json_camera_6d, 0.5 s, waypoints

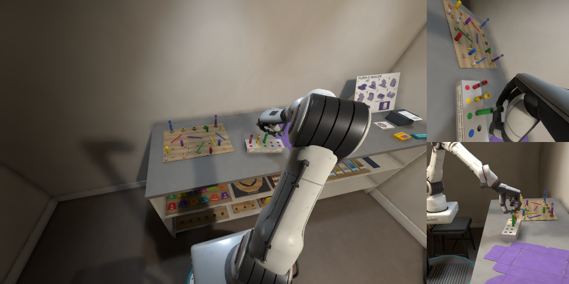R 321 -58 915, 24 50 83, -69 -51 51, 2, tips 24 49 154, 26 80 156, 9 63 89, -14 60 80, -31 60 72. Base. Camera 1519, 0 -72 -69
{"arm": {"position": [0.321, -0.058, 0.915], "rotation": [-0.682, 0.696, -0.225, -0.692, -0.515, 0.506], "gripper": 0.002, "thumb": [0.024, 0.049, 0.154], "index": [0.026, 0.080, 0.156], "middle": [0.009, 0.063, 0.089], "ring": [-0.014, 0.060, 0.080], "little": [-0.031, 0.060, 0.072]}, "base": [0.000, 0.000, 0.000]}

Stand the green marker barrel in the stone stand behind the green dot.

{"arm": {"position": [0.320, -0.049, 0.923], "rotation": [-0.682, 0.696, -0.224, -0.692, -0.515, 0.506], "gripper": 0.001, "thumb": [0.025, 0.054, 0.152], "index": [0.027, 0.075, 0.154], "middle": [0.009, 0.063, 0.089], "ring": [-0.015, 0.061, 0.079], "little": [-0.031, 0.060, 0.072]}, "base": [0.000, 0.000, 0.000]}
